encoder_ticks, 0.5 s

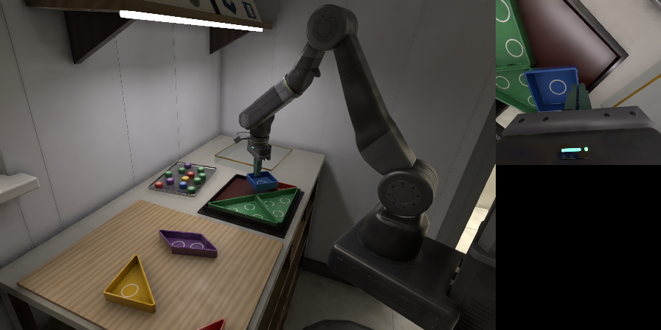R joints -8 44 88 0 48 -60, 561 3 71, 0 0 -100, 93 -38 0, 3. Torso joints 469. Base. Camera -76 727 548, 63 -66 -42, -71 -71 6
1958,2548,3050,2047,2594,1367,3,469,0,0,2048

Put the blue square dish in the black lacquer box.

1957,2551,3050,2048,2594,1368,0,469,0,0,2048
